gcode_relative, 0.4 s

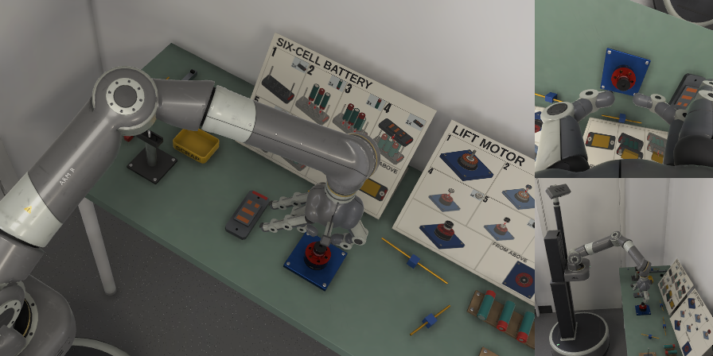R 575 -393 913, 0 0 -100, -18 98 0, 28, tips 0 -27 158, 30 123 158, 0 24 160, -30 123 158. Camera -72 -502 1984, 54 22 -81, 50 -86 10

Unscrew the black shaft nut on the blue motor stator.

G91 G1 X-0.4 Y0.9 Z-36.6 A0.0 B0.0 C0.0 S27.6
